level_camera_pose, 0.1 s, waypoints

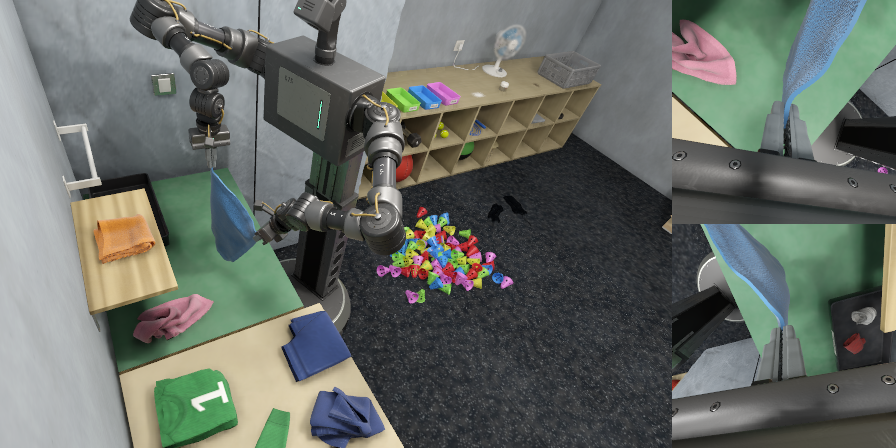R -268 838 1084, 0 100 0, -90 0 -43, 1. L -102 1010 951, -51 81 28, 50 2 87, 4. Base. Camera 2058, 10 69 72, 99 -15 0
R433710521500600500410500457001 L475752488449581528550502587004 B500500500

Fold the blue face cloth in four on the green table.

R433711522500600500412500453000 L475751487453584528553501585006 B500500501
